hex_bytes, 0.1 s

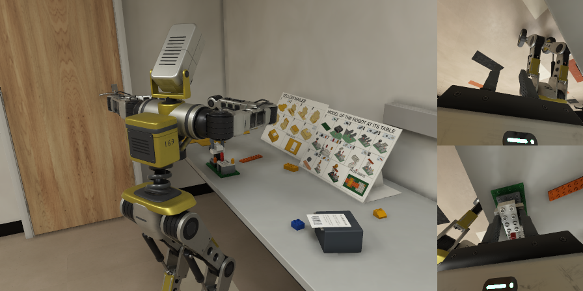R -27 537 1622, 0 100 0, 92 1 38, 40. L -285 531 1731, -25 91 -32, 79 0 -61, 40. Base. Camera 644, -1 32 95, 100 4 0

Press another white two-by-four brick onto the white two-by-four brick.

800800800800800800A22800800800800800800A22800800800
